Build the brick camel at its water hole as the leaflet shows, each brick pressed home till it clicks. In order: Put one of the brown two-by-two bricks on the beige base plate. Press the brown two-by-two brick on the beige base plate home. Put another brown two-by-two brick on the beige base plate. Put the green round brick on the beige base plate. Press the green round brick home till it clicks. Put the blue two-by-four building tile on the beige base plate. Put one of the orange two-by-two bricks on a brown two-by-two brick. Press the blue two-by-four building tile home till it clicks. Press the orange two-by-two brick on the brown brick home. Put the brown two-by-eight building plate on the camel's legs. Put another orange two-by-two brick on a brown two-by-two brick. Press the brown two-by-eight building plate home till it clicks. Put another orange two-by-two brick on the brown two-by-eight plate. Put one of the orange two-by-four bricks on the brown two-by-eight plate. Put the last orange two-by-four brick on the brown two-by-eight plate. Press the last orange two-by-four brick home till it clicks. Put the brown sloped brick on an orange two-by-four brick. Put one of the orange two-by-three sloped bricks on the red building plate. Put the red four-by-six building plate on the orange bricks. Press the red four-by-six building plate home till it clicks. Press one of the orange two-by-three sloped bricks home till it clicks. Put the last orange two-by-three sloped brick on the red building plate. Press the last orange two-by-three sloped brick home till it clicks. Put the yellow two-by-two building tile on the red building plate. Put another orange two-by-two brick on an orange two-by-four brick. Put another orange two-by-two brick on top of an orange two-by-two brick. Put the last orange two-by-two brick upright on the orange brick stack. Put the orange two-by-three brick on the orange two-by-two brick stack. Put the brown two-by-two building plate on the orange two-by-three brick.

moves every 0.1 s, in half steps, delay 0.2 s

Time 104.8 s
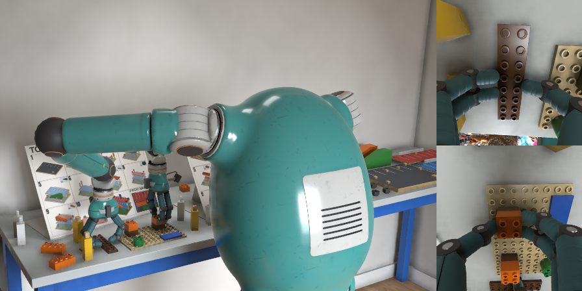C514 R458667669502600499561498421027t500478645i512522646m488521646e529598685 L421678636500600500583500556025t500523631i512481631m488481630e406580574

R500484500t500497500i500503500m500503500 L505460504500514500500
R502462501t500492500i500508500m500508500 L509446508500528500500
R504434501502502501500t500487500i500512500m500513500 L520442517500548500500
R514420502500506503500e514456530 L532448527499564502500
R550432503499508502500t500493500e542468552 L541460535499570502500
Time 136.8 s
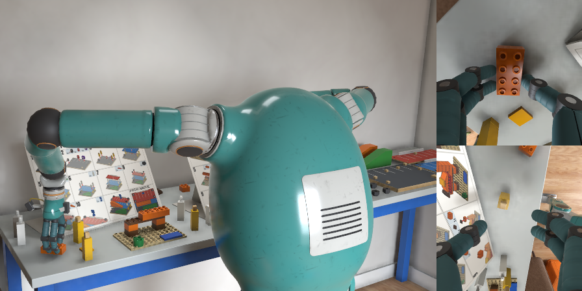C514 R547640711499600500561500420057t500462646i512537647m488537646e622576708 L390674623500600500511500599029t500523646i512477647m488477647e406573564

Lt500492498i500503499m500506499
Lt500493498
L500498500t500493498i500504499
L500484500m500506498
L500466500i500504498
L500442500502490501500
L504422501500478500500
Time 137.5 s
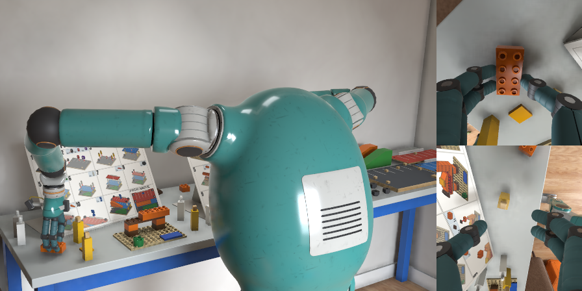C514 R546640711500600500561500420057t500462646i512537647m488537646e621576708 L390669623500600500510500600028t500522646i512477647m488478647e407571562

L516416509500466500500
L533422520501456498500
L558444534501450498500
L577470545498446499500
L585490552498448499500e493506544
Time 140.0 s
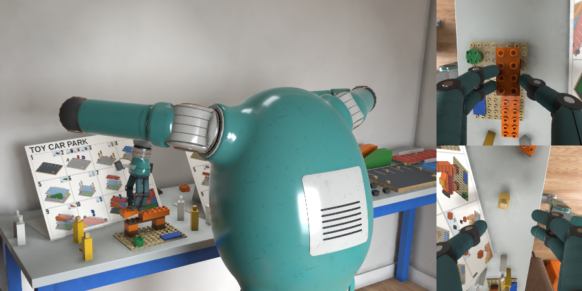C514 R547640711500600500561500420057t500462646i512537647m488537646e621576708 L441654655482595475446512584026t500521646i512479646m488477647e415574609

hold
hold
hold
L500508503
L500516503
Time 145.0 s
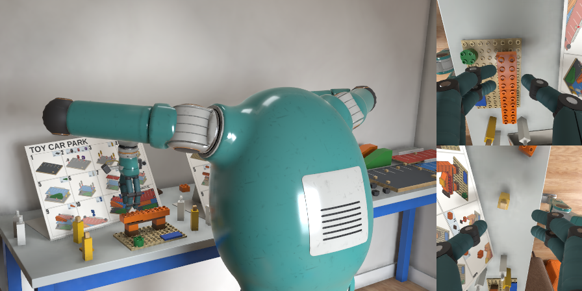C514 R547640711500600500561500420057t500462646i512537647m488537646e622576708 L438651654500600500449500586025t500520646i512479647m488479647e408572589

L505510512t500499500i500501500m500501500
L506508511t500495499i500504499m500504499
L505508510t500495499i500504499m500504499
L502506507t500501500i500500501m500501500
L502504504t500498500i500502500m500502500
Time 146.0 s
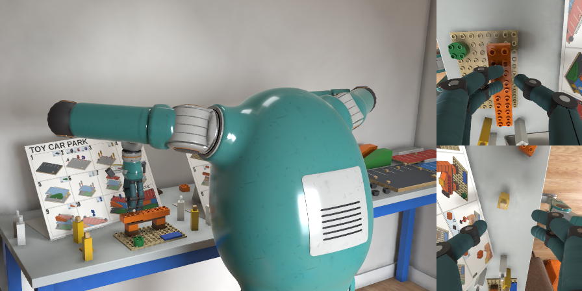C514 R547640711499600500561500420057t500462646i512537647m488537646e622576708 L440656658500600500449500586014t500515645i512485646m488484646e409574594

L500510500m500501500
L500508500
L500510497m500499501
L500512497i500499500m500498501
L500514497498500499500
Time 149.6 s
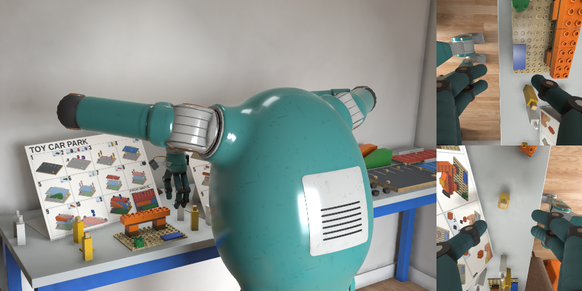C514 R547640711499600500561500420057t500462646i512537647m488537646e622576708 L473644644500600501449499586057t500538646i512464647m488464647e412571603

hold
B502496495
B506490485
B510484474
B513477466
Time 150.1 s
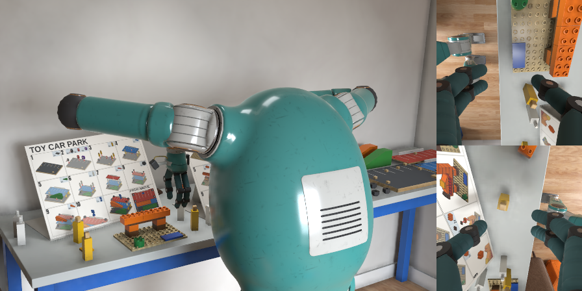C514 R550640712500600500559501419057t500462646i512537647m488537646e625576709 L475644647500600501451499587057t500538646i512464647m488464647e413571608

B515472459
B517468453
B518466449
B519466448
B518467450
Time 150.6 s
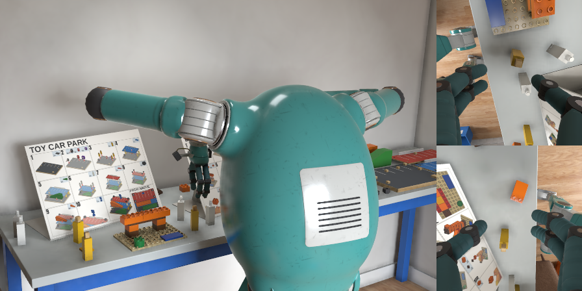C514 R579640725500600500545501411057t500462646i512537647m488537646e652576709 L494644673500600501466500594057t500538646i512464647m488464647e427571644

B517469453
B515473459
B512478466
B509484475
B505490485
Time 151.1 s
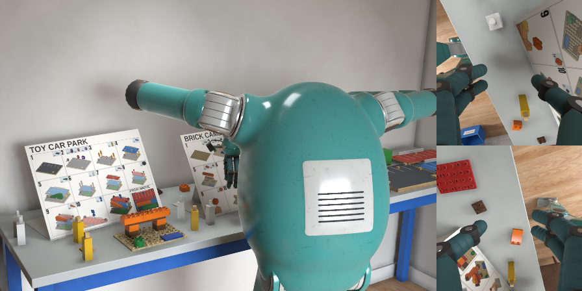C514 R612640734499600500529500404057t500462646i512537647m488537646e680576705 L520644697500600500483500599057t500538646i512464647m488464647e447571678

hold
hold
hold
hold
hold
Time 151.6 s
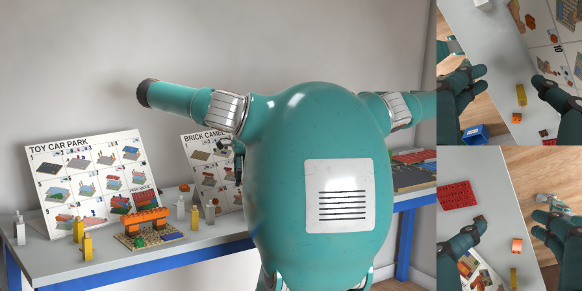C514 R615640733500600500527500404057t500462646i512537647m488537646e684576704 L522644698500600501485499599057t500538646i512464647m488464647e451571683

hold
hold
L500482500500508500500t500501500i500498500m500499500
L500462500500516500500t500510500i500490500m500490500
L497436503500530500500t500516500i500484500m500484500
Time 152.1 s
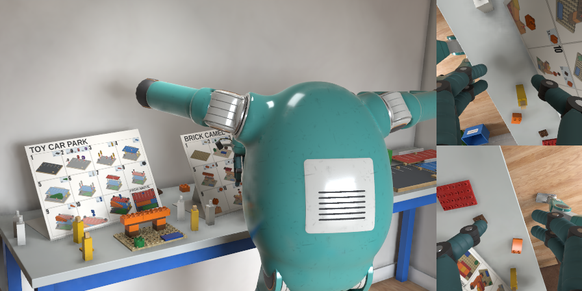C514 R615640734500600500527500404057t500462646i512537647m488537646e684576704 L522642699500600500487500599057t500538646i512463647m488463647e450570683

L492416503499544502500
L487404510499556502500i500491499m500491499
L480400514499566502500
L472404521500572500500
L462412528500574500500e483464467
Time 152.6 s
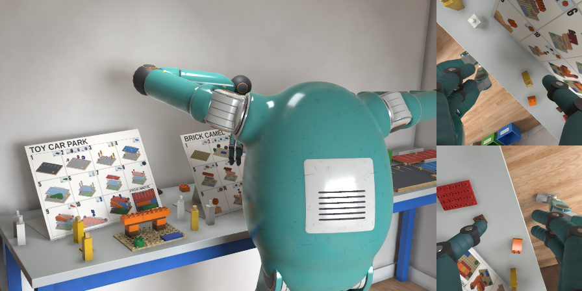C514 R615640734500600500527500404057t500462646i512537647m488537646e684576704 L519617701500600500538500593089t500553646i512447647m488447647e448557679

L452422535499574502500e486470470
L443434541499574502500
L437450546499576502500
L431464552500576503500
L425478557502576501500
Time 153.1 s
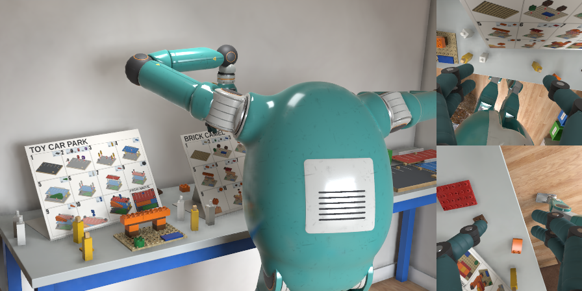C514 R615640734500600500527500404057t500462646i512537647m488537646e684576704 L504598713501600500589500546090t500554646i512447646m488447646e444551670

L422488560502576501500
L418494561500574503500
L417500563500572503500
L417508563500568500500e502508507
L418516561502562501500
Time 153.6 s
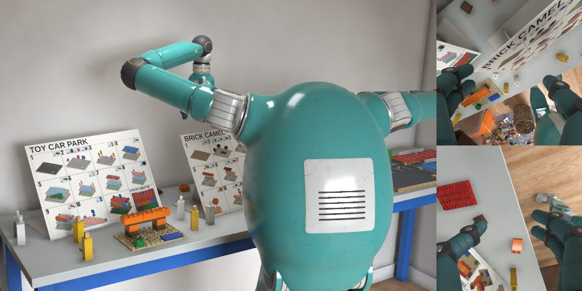C514 R615640734500600500527500404057t500462646i512537647m488537646e684576704 L484596728500600500599500485090t500554646i512447646m488447646e442555669

L422532560502548501500
L429552555502534501500
L437568549502518501500
L446580541
L458592533
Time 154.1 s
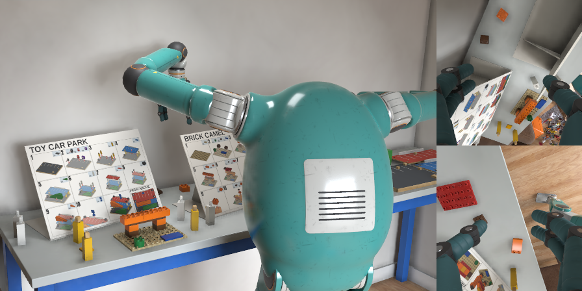C514 R615640734500600500527500404057t500462646i512537647m488537646e684576704 L462609744501600499586499449090t500554646i512447646m488447646e443561672

L467598527
L473600522
L480602517
L487604512
L489604509
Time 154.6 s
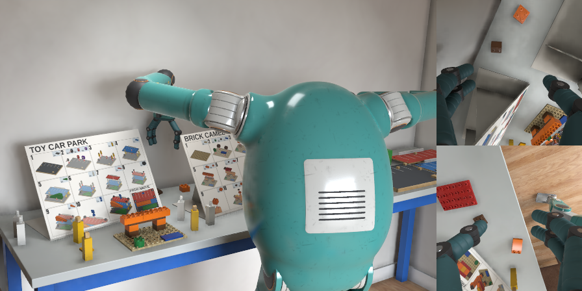C514 R615640734500600500527500404057t500462646i512537647m488537646e684576704 L454637750500600500586499449090t500554646i512447646m488447646e444573676

L492600506
L495592503
L499570502
L500546500
L500522500
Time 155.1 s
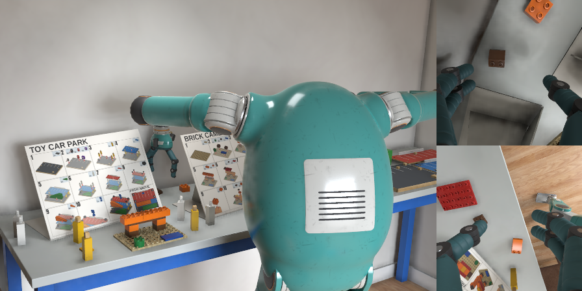C514 R615640734500600500527500404057t500462646i512537647m488537646e684576704 L452659751501600500586499449090t500554646i512447646m488447646e447585679

hold
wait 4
L498500499
hold
hold
hold
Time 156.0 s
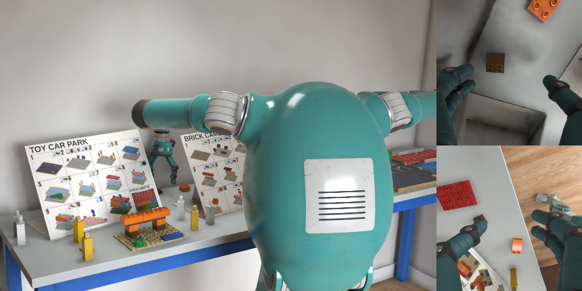C514 R615640734500600500527500404057t500462646i512537647m488537646e684576704 L452662751500600500586500449090t500554646i512447646m488447646e448587679

L502512501
L500526503499502502500
L500538503
L500542503500502500500
L502538501
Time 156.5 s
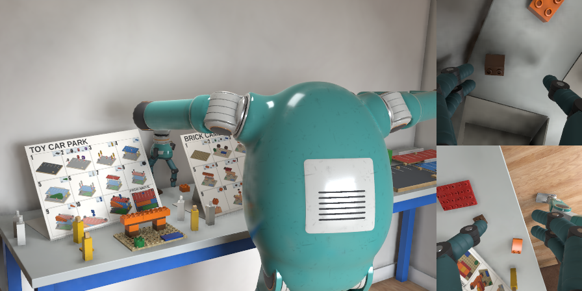C514 R615640734500600500527500404057t500462646i512537647m488537646e684576704 L452669752500600499585500448090t500554646i512447646m488447646e449589680

L500530500
L500522500
L500516500
hold
hold
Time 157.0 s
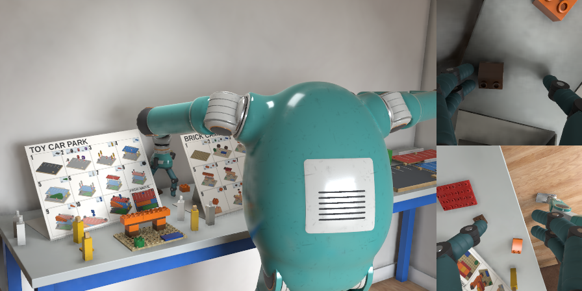C514 R615640734500600500527500404057t500462646i512537647m488537646e684576704 L452675752500600499585500447090t500554646i512447646m488447646e452593681

hold
Lt500493499i500506500m500506500
hold
Lt500494500
Lt500499500i500506500m500506500
Li500505500m500505500
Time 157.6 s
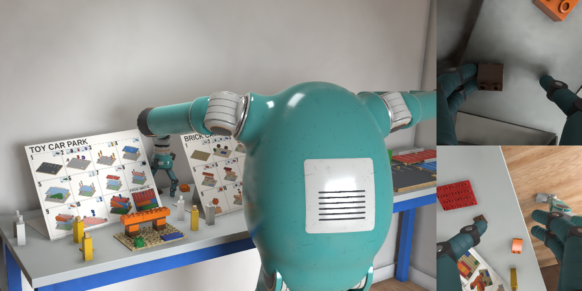C514 R615640734500600500527500404057t500462646i512537647m488537646e684576704 L452675752500600500585500447078t500547645i512452646m488452646e452593681

Lt500499500i500505500m500505500
Lt500498500i500505500m500505500
Lt500496500i500505500m500505500
Lt500496500i500505500m500505500
Lt500495500i500505500m500505500
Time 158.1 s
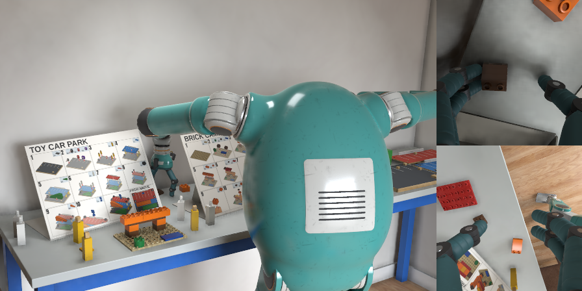C514 R615640734500600500527500404057t500462646i512537647m488537646e684576704 L452675752500600500585500447070t500546645i512459646m488459646e452593681

Lt500495500i500505500m500505500
Lt500495500i500505500m500505500
Lt500495500i500505500m500505500
Lt500495500i500505500m500505500
Lt500495500i500505500m500505500
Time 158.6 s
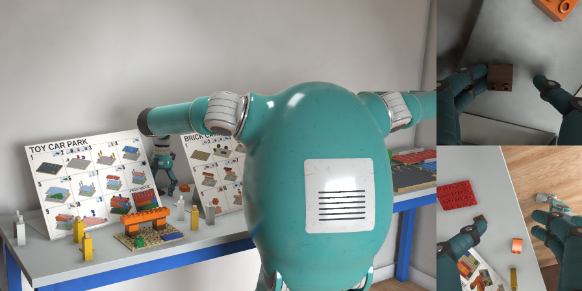C514 R615640734500600500527500404057t500462646i512537647m488537646e684576704 L452675752500600500585500447054t500538645i512467646m488467646e452593681

Lt500495500i500505500m500505500
Lt500495500i500505500m500505500
Lt500495500i500505500m500505500
Lt500495500i500505500m500505500
Lt500495500i500505500m500505500
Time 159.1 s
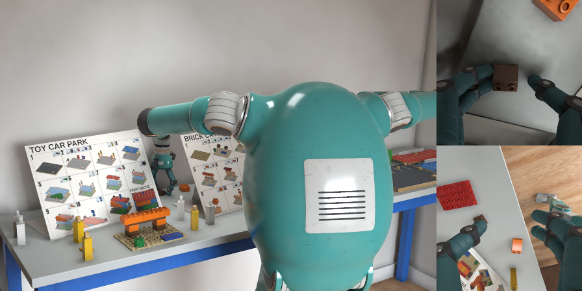C514 R615640734500600500527500404057t500462646i512537647m488537646e684576704 L452675752500600500585500447040t500531645i512474646m488474646e452593681

Lt500495500i500505500m500505500
Lt500495500i500505500m500505500
Lt500495500i500505500m500505500
Lt500500501i500505500m500505500
Lt500497499i500502499m500502499
Lt500494498i500503499m500503499
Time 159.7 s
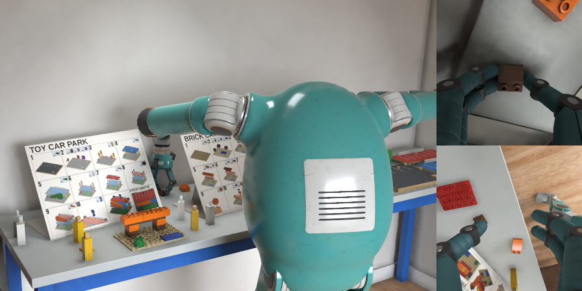C514 R615640734500600500527500404057t500462646i512537647m488537646e684576704 L452675752500600500585500447029t500526646i512480647m488480647e452593681

hold
Lt500493498i500504499m500504499
Li500505499m500505499
hold
hold
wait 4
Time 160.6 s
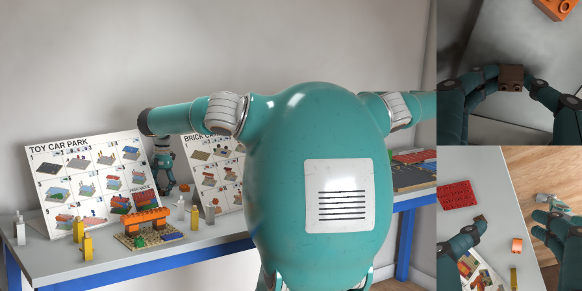C514 R615640734500600500527500404057t500462646i512537647m488537646e684576704 L452675752500600500585500447028t500525645i512480647m488480647e452593681

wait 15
L501484496
L504462490
L505436485502490501500
L508416478500478500500
L511402475500468500500
L512398474500462500500
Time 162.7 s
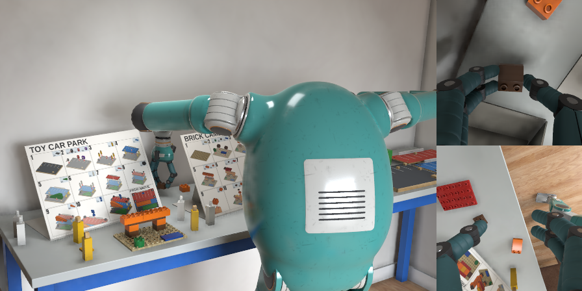C514 R615640734500600500527500404057t500462646i512537647m488537646e684576704 L454662748499600500589501454028t500525645i512480647m488480647e446586676

L511398472500458497500
L509398471500454497500e479442472
L507400464498450499500
L504404453498448499500
L497420436498446499500
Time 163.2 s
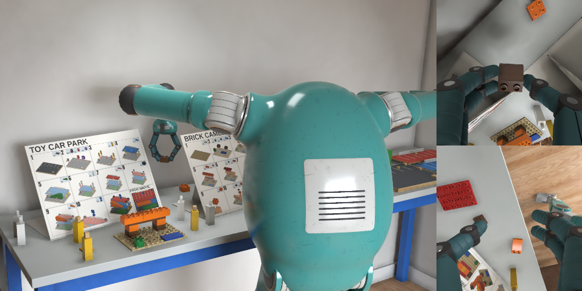C514 R615640734500600500527500404057t500462646i512537647m488537646e684576704 L456631739500600500600500499028t500525645i512480647m488480647e439571668

L489434421498444499500
L482460408498442499500
L476484400500440500500
L471496396501440498500
L470500397500440497500
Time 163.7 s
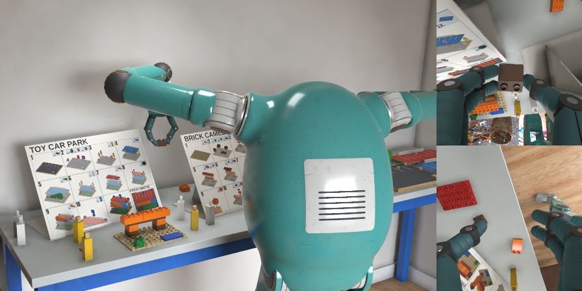C514 R615640734499600500527500404057t500462646i512537647m488537646e684576704 L453619718499600500589501546028t500525645i512480647m488480647e431560646

L470502397498438499500
L470502397498438499500
L471500396498440499500
L471500396500440500500
L471502396500442500500e542452399
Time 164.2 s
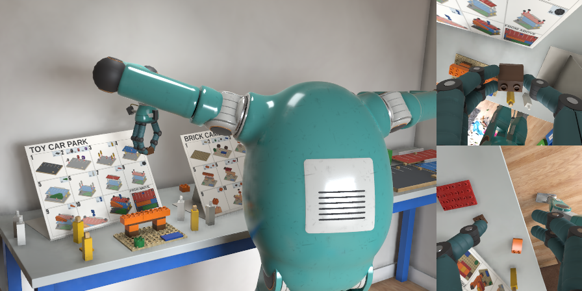C514 R615640734499600500527500404057t500462646i512537647m488537646e684576704 L445619689500600500548500588028t500525645i512480647m488480647e433546616

L470502397500442497500e548460404
L470504397500444497500
L470510397500446500500
L473534408500448500500
L477560425498450499500
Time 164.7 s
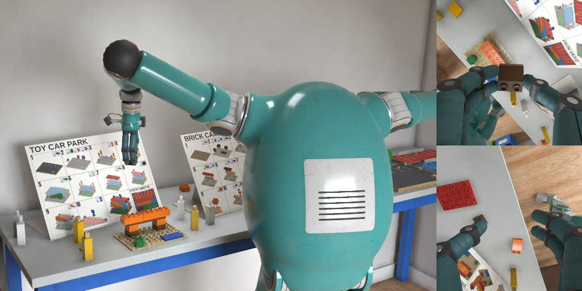C514 R615640734500600500527500404057t500462646i512537647m488537646e684576704 L437620660500600501495499600028t500525645i512480647m488480647e448534591

L484584454498454499500e496500507
L491598479499456502500e471514533
L497602495499460502500e458522548
L500594500500466500500
L502572501500476500500
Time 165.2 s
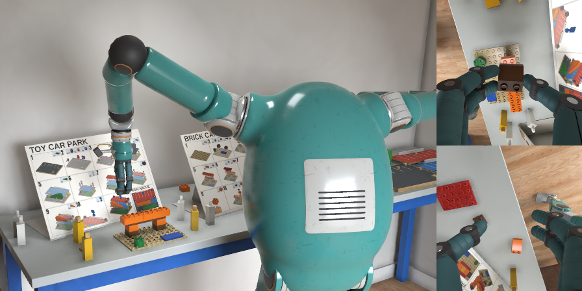C514 R615640734500600500527500404057t500462646i512537647m488537646e684576704 L433643649500600500453500588028t500525645i512480647m488480647e446534595

L500548500500486500500
L500524500500492500500
hold
hold
hold
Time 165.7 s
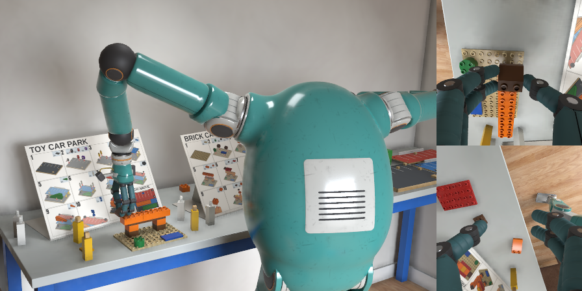C514 R615640734500600500527500404057t500462646i512537647m488537646e684576704 L434655649500600500442500581028t500525645i512480647m488480647e440538602

L500500500t500490497i500508497m500508497
L500502497497502500500t500484495i500513496m500513496
L501504496t500482494i500514495m500514495
L501504498
L503506500
hold
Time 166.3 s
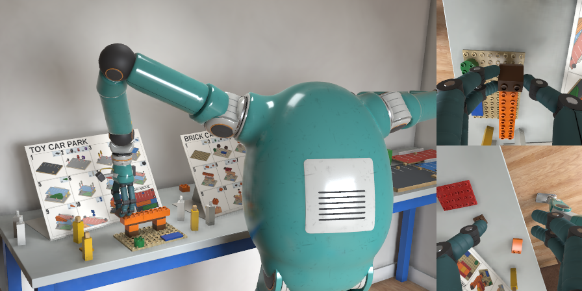C514 R615640734500600500527500404057t500462646i512537647m488537646e684576704 L434655648500600499442501582026t500524645i512480646m488481646e440539602

L501504498
L500502497
L498502499
hold
L499502502
